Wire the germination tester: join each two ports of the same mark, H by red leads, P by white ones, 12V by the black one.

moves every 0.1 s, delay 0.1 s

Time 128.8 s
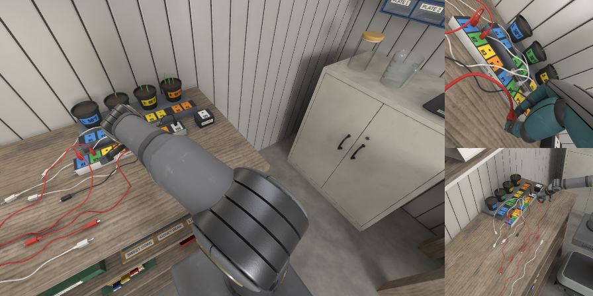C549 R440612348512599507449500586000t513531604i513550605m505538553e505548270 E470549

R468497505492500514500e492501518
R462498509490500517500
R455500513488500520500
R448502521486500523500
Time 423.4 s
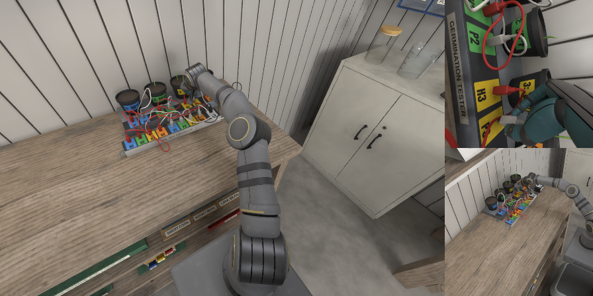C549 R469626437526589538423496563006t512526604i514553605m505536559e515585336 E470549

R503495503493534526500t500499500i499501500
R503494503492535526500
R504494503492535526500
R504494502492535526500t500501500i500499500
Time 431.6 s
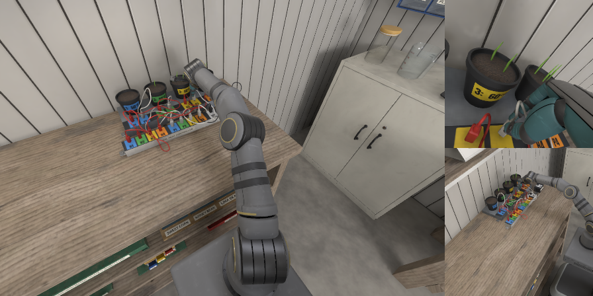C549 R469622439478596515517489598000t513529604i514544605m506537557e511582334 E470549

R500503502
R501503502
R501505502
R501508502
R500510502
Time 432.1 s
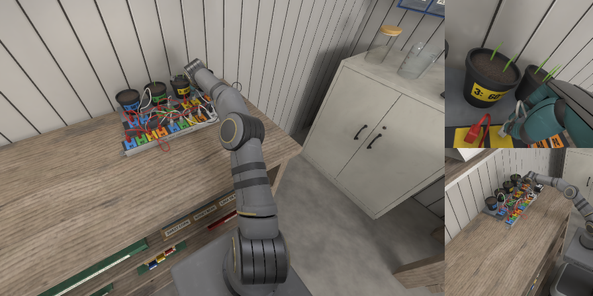C549 R469622439478596515517489598000t513529604i514544605m506537555e510583335 E470549

R500512502
R500514501
R500516501
R500514501
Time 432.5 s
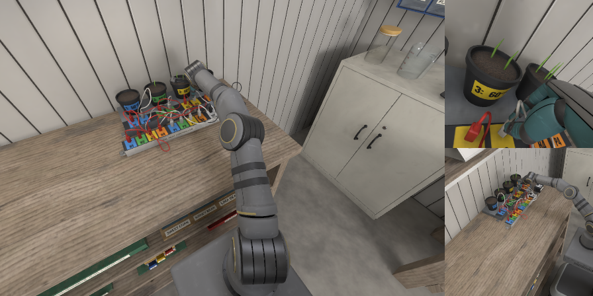C548 R469624439478596515517489598000t513529604i514544605m506537554e510583335 E470549

R499515502
R499515502
R499514502
R499510502
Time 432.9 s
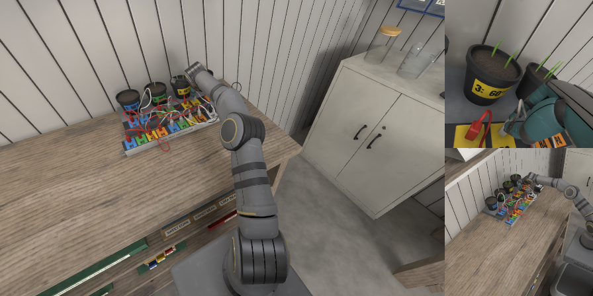C548 R469624440477596516517488598000t514530604i514545605m506537554e511583336 E470549

R499505502
hold
R499505502
hold
hold
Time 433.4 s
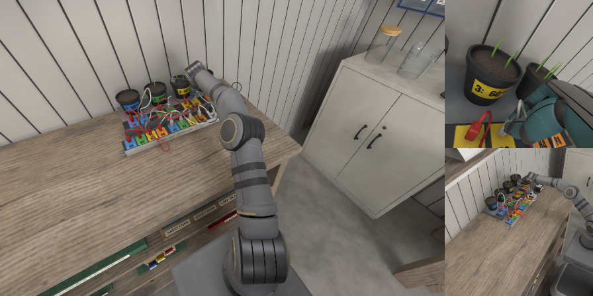C548 R469624439478596515517489598000t513529604i514544605m506537554e510583335 E470549

hold
R500502500t500503499i501497499m500501500
R500500500t499486503i498516503m500500503
R500499500t499467501i498537501m500499506
R500499500t500462499i499542498m500499507
R500497499t500471496i500531495m500499504
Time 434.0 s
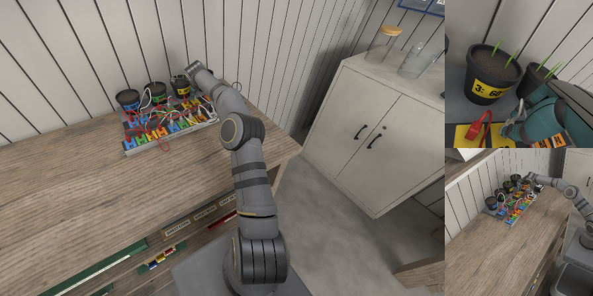C549 R470624439478597514517489598017t512518607i513559608m506537557e511583334 E470549

R501496498i501515496m500501503
R502492497t500494498
R504487495
R505480493
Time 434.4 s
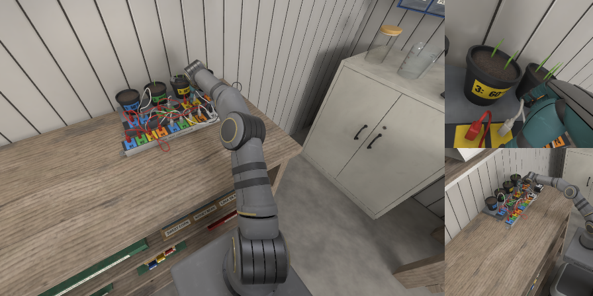C549 R470623438478596514517489598059t512490603i513586605m506536562e511582334 E470549

R505475492
R505470491
R505468491
R504469493
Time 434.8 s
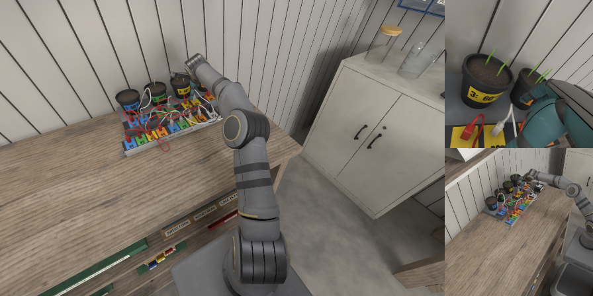C549 R471616436478596515517489598060t512489603i513586605m506537563e513578332 E470549

R503472495
R502470493
R503468486e508486490
R506470468499499502500
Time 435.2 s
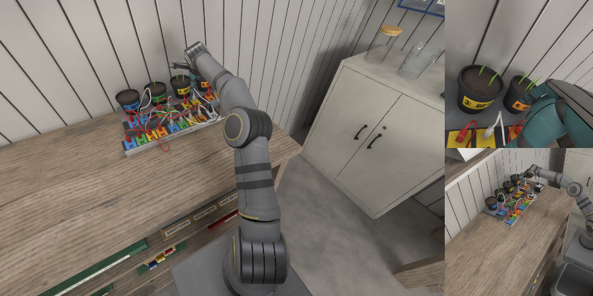C549 R472607434478596515517489598060t512489603i513586605m506537563e513575330 E470549

R511475449498498504500
R515484432496497507500
R516493422495496509500
R517499420494495510500
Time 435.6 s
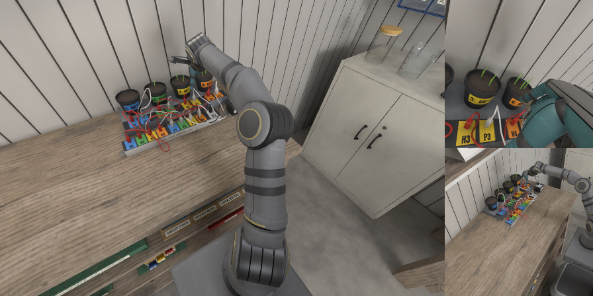C549 R474598421474596513515491598060t512489603i513586605m506537563e521563319 E470549

R516502422493495510500
R514503432493496508500
R511505446494497506500
R509507458495498505500e442491447
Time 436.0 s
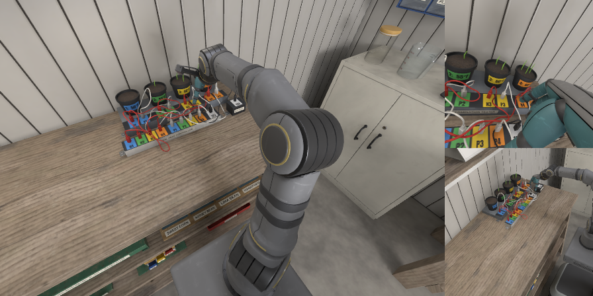C549 R479597397463593507511497599060t512489603i513586605m506537563e524550295 E470549

R507507466495498504500e439498457
R506502468497498505500
R509498460497497506500
R513498444496496508500
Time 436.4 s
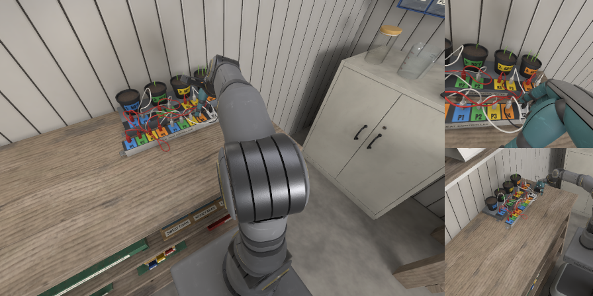C549 R481599384459591501509503600060t512489603i513586605m506537563e507548280 E470549

R514497433495495510500
R514497430495495512500e475517446
R512497440495495512500e482516457
R509499455495496510500
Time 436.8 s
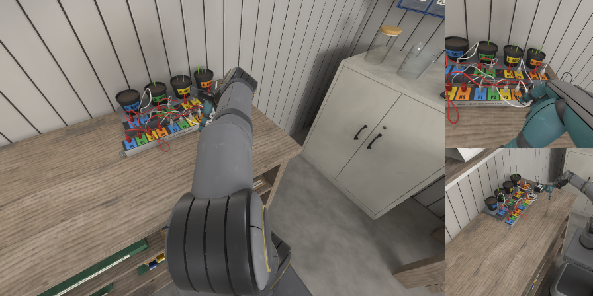C548 R485599365451587495504508600060t512489603i513586605m506537563e497551264 E470549

R506500472
R504501485497498503500
hold
hold
